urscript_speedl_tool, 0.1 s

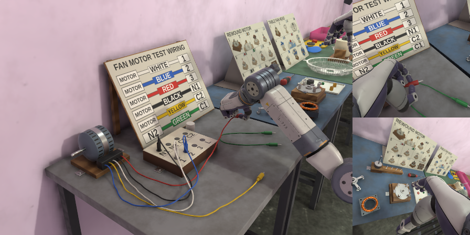R 596 253 1134, 0 100 0, -30 0 95, 96, tips 15 -12 123, 21 106 124, 4 106 125, -13 107 122, -28 104 102. L 203 446 920, 22 93 30, 74 5 -68, 0, tips 18 -35 106, 19 -56 108, 6 -44 65, -10 -41 58, -21 -40 52. Camera 1326, 0 43 90, 100 0 0

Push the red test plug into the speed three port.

speedl(in_tool([0.000, 0.000, 0.000, 0.00, 0.00, 0.00]), a=5) # right
rq_move(0) # right
set_thumb([0.000, 0.000, 0.000]) # right
set_index([0.000, 0.000, 0.000]) # right
set_middle([0.000, 0.000, 0.000]) # right
set_ring([0.000, 0.000, 0.000]) # right
set_little([0.000, 0.000, 0.000]) # right
speedl(in_tool([-0.063, -0.021, -0.079, 0.09, -0.65, 0.25]), a=5) # left
rq_move(255) # left
set_thumb([0.000, 0.000, 0.000]) # left
set_index([0.000, 0.000, 0.000]) # left
set_middle([0.000, -0.005, -0.009]) # left
set_ring([0.000, 0.000, 0.000]) # left
set_little([0.000, 0.000, 0.000]) # left
